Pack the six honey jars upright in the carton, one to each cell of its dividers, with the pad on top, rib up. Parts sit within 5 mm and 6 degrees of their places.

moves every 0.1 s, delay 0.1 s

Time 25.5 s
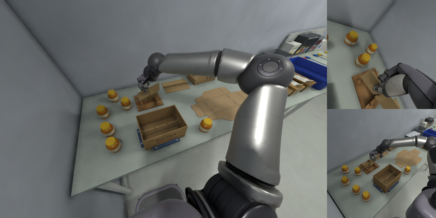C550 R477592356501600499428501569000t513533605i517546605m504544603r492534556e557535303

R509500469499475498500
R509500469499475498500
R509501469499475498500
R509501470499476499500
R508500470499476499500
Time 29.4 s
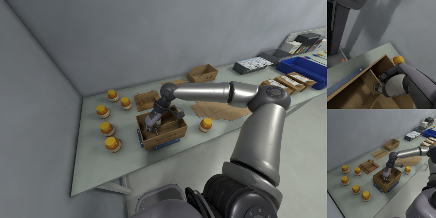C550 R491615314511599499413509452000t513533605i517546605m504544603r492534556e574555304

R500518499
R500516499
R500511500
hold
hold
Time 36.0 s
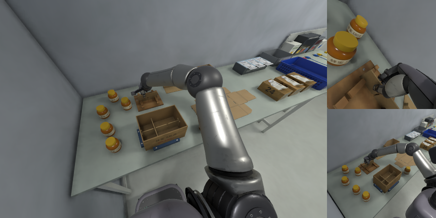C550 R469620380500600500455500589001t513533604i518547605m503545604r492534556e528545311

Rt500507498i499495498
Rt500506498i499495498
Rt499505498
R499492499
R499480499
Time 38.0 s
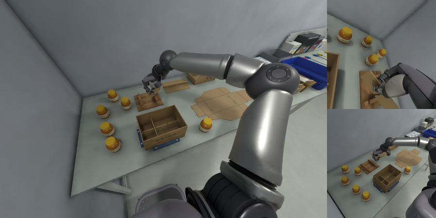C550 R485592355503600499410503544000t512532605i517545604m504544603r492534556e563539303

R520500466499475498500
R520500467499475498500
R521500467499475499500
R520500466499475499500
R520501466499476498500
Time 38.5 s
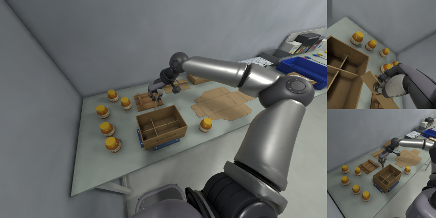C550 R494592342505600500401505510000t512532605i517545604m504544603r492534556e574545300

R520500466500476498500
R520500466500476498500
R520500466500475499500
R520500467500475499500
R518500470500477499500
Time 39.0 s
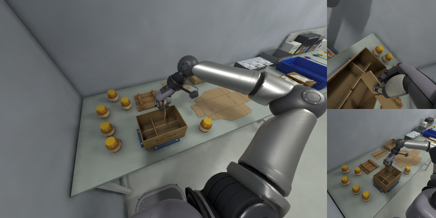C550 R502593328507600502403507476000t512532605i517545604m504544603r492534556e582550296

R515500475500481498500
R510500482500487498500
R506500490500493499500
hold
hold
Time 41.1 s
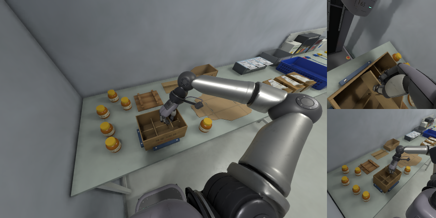C550 R507606321511599501411511455000t512532605i517545604m504544603r492534556e585555296

R499521499
R499523499
R499524499
R499522499
R499520500
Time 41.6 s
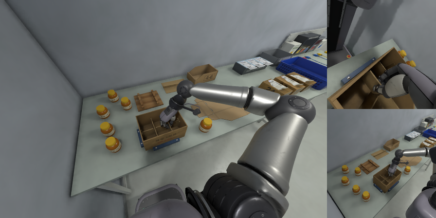C550 R507616320511599501411511455000t512532605i517545604m504544603r492534556e585558297

R499518500
R500512499
hold
hold
R499500499
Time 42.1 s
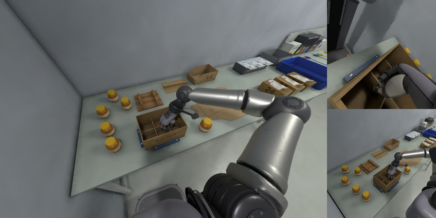C550 R507621320511599501411511455000t512532605i517545604m504544603r492534556e584559298

hold
R499500500
Rt500501500i500498500m500499500
Rt499500500i500501500m500500501
R499493500t500499500i500502500m500502500
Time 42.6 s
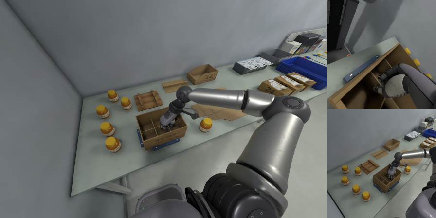C550 R507621321511599501411511455001t512531605i517545605m504544603r492534556e584559298

R499482500t500498500i500503500m500503500
R499466500t500496500i500504500m500504500
R499452499t500494500i500505501m500506501
R499447499i501504500
R499452499i502503500m501504501
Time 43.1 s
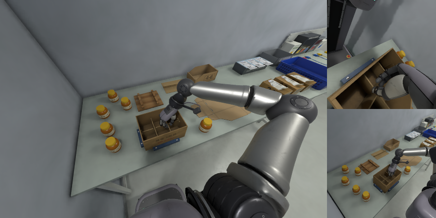C550 R507611321511599501411511455010t512527605i517550605m504549604r492534556e585557296

R499464499i502502500m501503501
hold
Ri501501501
hold
hold
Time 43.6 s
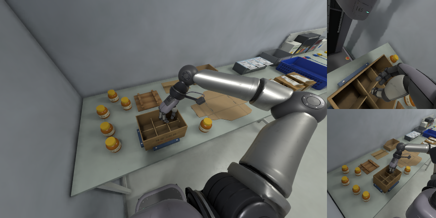C550 R507599321511599501411511455015t512525605i520553606m505553605r492534556e585553295

R511499501498498499500t500497500i500504500m500504501
R525499504496496499500t500489500i500512500m500512501e510513495
R543498507492494498500t500483500i500517500m500517501e516517490
R556498509489493498500m500514500
R564498510488491497500
R567498510487491497500
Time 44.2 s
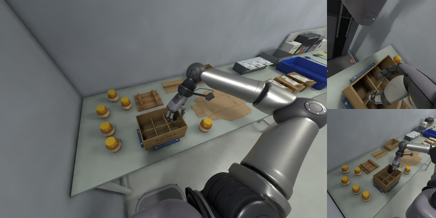C550 R519599322513599495414509450045t512511605i520568606m505568606r492534556e589557292

R568498510487490497500
R568499511487490496500
R564507510488489496500
R556516509490490495500
R540525506493491496500
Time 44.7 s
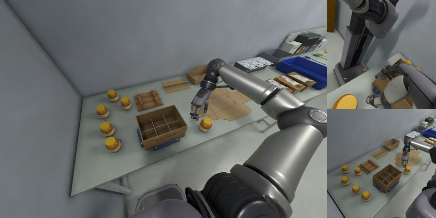C550 R546599327518596480422502438051t512507605i520571606m505571606r492534556e592561289

R523528503496493497500
R510522501
hold
hold
hold
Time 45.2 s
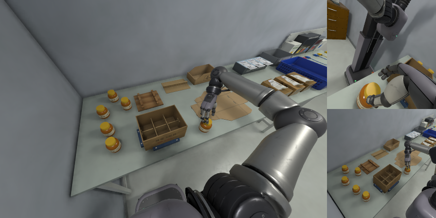C550 R557608328523594475428500431051t512507605i520571606m505571606r492534556e592563290

hold
R499507501
R499514502
R499520501
R499520500
R499514500
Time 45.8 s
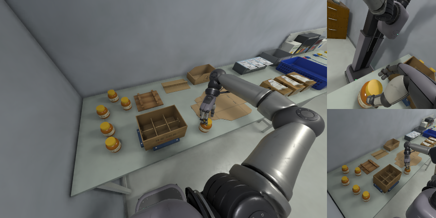C550 R557612329524594475428500431051t512507605i520571606m505571606r492534556e591563291

hold
hold
hold
hold
Rt500503500i500496500m500495500
hold
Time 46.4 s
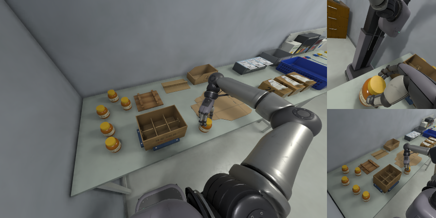C550 R557616329524594476428500431051t512507605i520571606m505571606r492534556e591564292

Rt500503500i500496500m500495500
Rt500504500i500495500m500494500
Ri500495500m500494500
Rt500504500i500494500m500499500
R500500499t500505500i500494500
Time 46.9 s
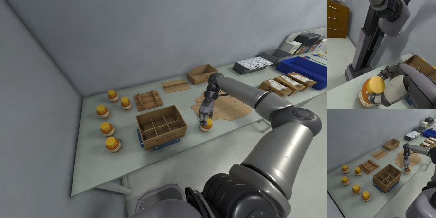C550 R557615329524594476428500431038t512512605i520563606m505563606r492534556e591564292

Rt500501499i500498499m500498499
Rt501512498i499493498m500492498r500500499
Rt502523494i498487497m500486496r500500497
Rt503532491i498484496m499484495
Rt502524494i499488497m499489496
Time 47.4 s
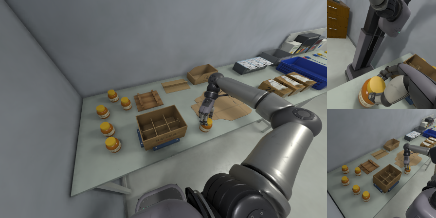C550 R557616329524594476428500431034t512514604i520560605m505561605r492534553e591564292

R499493500t502522495i499489498m500491497r500500498
R499481499r500500498
R499464499500499500500r500500498
R498448499500497500500
R495437499500495500500r500500498e492471500
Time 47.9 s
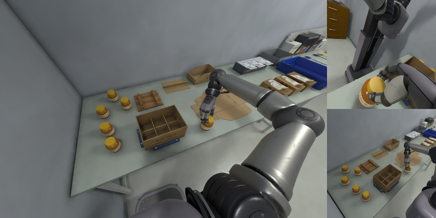C550 R557609329524594476428500431034t512514604i520561606m506561605r492534551e591563291

R489432498500492500500t502525493i498488496m499489496e483451500
R477438495500490500500t503528492i498486496m499487496r500501498e475442501
R461451491500487500500t503531490i498485495m499486495r500501498e470448504
R446470488500486499500
R436487487500485499500t503530491r500501499
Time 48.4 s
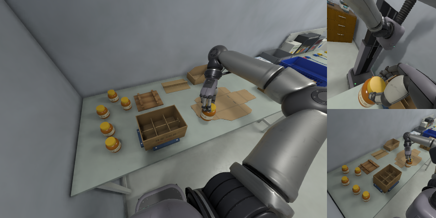C550 R549586327526594479438500422033t512515604i520561605m504561605r492535548e585546291

R432498487500485500500
R431502487500485500500
R437503488500486500500
R447503489500489500500
R463502492500492501500
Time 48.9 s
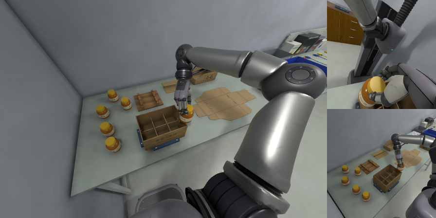C550 R523585323531594485455501411033t512515604i520561605m504561605r492536547e569537298

R480501495
hold
hold
hold
R499511499501500500500
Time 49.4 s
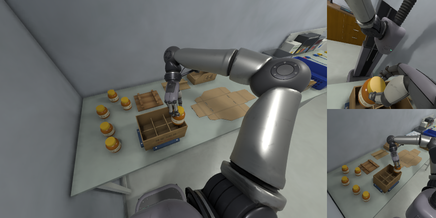C550 R516585321531594487460500408033t512515604i520561605m504561605r492536547e562535300

R499524498502500501500
R499538499
R499543499
R499544499
R499541499
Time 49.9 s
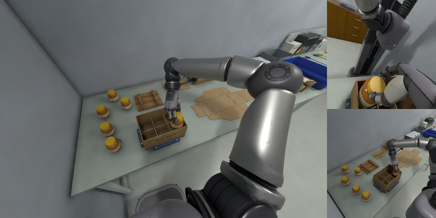C550 R516599321530595488460501408033t512515604i520561605m504561605r492536547e563539303

R499537499
R499533499
R500527499501500500500
R500520499
R499511499
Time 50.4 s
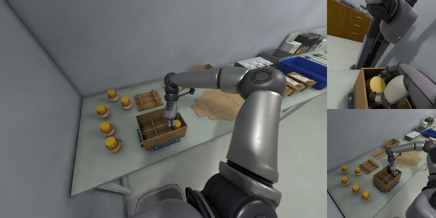C550 R516612321530595488460501408033t512515604i520561605m504561605r492536547e562543305

R499505499
hold
hold
hold
Rt501523494i499488497m501489496
Rt500508499i500496499m500496499
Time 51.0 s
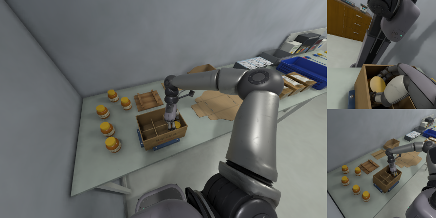C550 R516614321530595489460502408033t512515604i520561605m504561605r492536547e562544306

Rt500499500i500501500m500501500
Rt500498500i500502500m499502500
Rt501497500i500503500m500503500
Rt501497500i500504500m500504500
Rr500499504
Rt501500500
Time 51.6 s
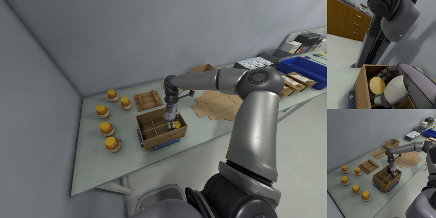C550 R516614321530595489460502408042t512510605i520565605m504565605r492536547e562544306

R500498499t500501500i500501500m501501500r500499505
R499487499t500502500r500499504
R498473499r500499504
R490457499500502501500
R479450499501504502500
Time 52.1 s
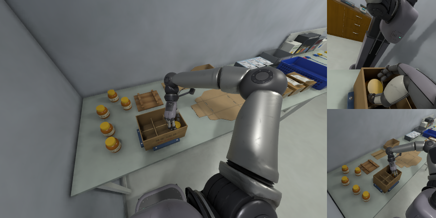C550 R516609321530595489460502408042t513511605i520566605m505567605r492534554e562543305

R460460499502507504500
R444476499503510505500
R432490500503513506500e468498510
R427497500503514507500
R426500500504514507500
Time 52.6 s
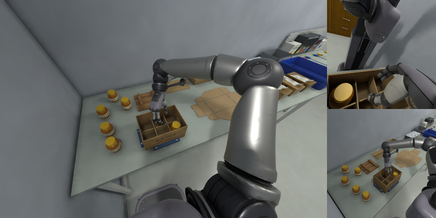C550 R497597321523597489449502414042t513511605i520566605m505567605r492534555e555538305

R426500499504514507500
R426500499505514507500
R426500499505514507500
R426500499506514507500
R425501499506514507500
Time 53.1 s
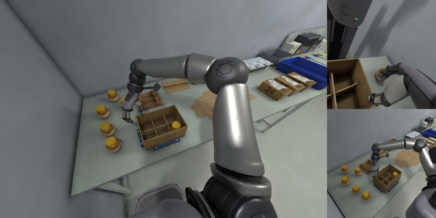C550 R468597321512599491433501425042t513511605i520566605m505567605r492534555e539538308

R425500499506514507500
R426502499506514506500
R431508499506515506500
R438517499506516505500
R455526499504515504500
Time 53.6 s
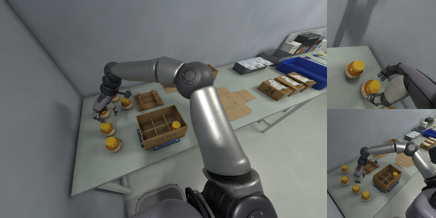C550 R438599321503600497420501440042t513511605i520566605m505567605r492534555e520540306

R473530500503513503500
R488524500
hold
R499505500501502500500
R500501499
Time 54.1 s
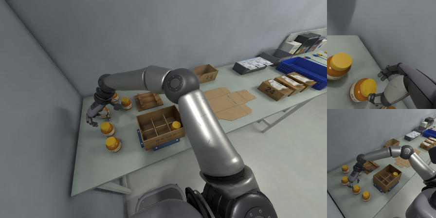C550 R429608321500600500413500452042t513511605i520566605m505567605r492534555e512544306

hold
hold
R501507499t500496500i500505500m500505500
R502515498
R502521498
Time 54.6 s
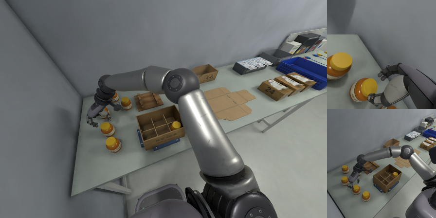C550 R429610321500600500412500452048t513509605i520570605m505570605r492534555e513545306

R501521498m500501500
R500515499
hold
hold
hold
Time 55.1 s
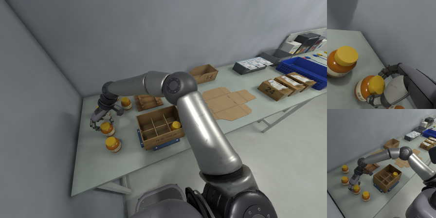C550 R429616321500600500412500452051t513508605i520571605m505571605r492534555e512547307

hold
hold
hold
R501499498
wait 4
Rt500505500i500494500m500495500
hold
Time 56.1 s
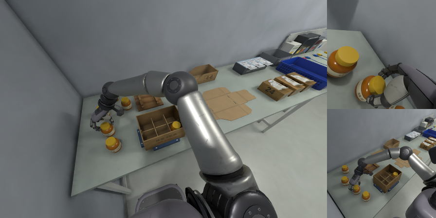C550 R429616321500600500412500452050t513508605i520571605m505571605r492534555e512547307

Rm500495500
Rt500504500i500495500m500495500
Rt500504500i500495500m500499500
Rt500504500m500501500
Rt500500499i499500500m500499500
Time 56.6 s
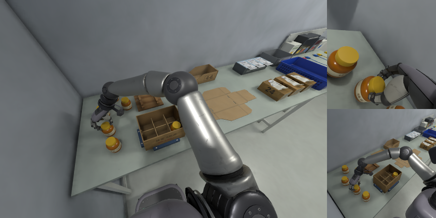C550 R429616321500600500412500452038t513514605i520563605m505565605r492534555e513547307

Rt501511498i499495499m500493498r500500499
Rt502523495i499489498m499487497r500500498
Rt503531490i499484496m499485495r500500497
R500493499t501522494i499489498m500490497
R500482499t501520495i499490498r500500498
